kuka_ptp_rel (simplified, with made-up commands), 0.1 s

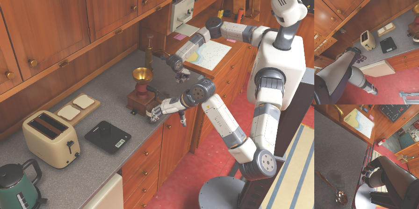R joints 80 26 -108 83 -100 101 -4, 518 -211 141, 3 3 -100, -43 -90 -3, 2, tips 15 38 124, 24 55 125, 6 55 125, -10 41 66, -21 39 59. L joints -6 74 39 121 78 -92 20, 422 447 443, 0 0 -100, -100 0 0, 96, tips 15 12 123, 21 -106 124, 4 -106 125, -13 -107 122, -28 -104 102. Torso joints 947. Base. Camera 261 1267 1261, 19 -72 -66, -95 -30 5

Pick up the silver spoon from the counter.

R: PTP_REL {A1 0.62, A2 0.35, A3 -0.78, A4 1.59, A5 -1.80, A6 -0.76, A7 -2.75}
R: GRIP(2.5)
